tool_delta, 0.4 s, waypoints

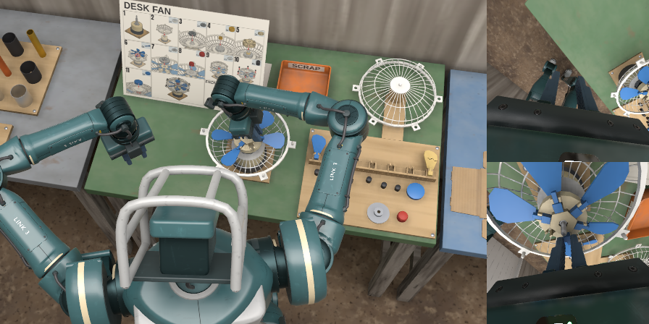R -16 1431 763, 33 94 -6, 17 1 99, 11. L -314 1346 663, -1 100 1, 88 0 47, 29. Base. Camera 1574, -3 90 43, 100 4 0

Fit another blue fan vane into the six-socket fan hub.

R502500510500500500489 L500500500
